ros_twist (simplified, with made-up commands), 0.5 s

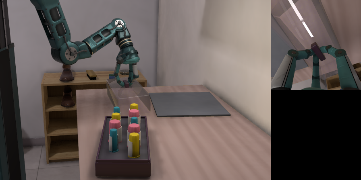R 390 188 874, 0 1 -100, -69 72 1, 13, tips 0 -11 147, 19 11 151, -10 6 148. Base. Camera 485 -1251 1279, -4 96 -29, 100 5 1

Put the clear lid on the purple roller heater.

twist: {linear: {x: -0.001, y: 0.000, z: 0.128}, angular: {x: 0.00, y: -0.01, z: 0.40}}
gripper: {position: 0.010}
thumb: {thumb_x: 0.000, thumb_y: 0.000, thumb_z: 0.001}
index: {index_x: -0.003, index_y: -0.002, index_z: -0.005}
middle: {middle_x: 0.002, middle_y: -0.001, middle_z: 0.000}
cmd_vel: {linear: {x: 0.000, y: 0.000}, angular: {z: 0.000}}
